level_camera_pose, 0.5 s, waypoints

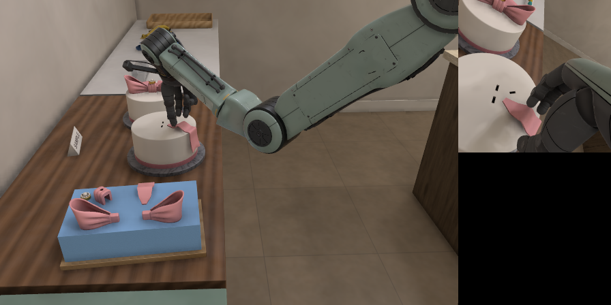R -153 496 1044, 0 100 -4, 27 4 96, 46, tips 19 23 149, 31 88 150, 8 88 150, -13 48 79. Base. Camera 1523, 0 51 86, 100 1 0
R462624511500600496527504596046t500500500i500500500m500500500r500500500 B500500500

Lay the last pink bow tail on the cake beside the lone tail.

R457623490502600495467505594046
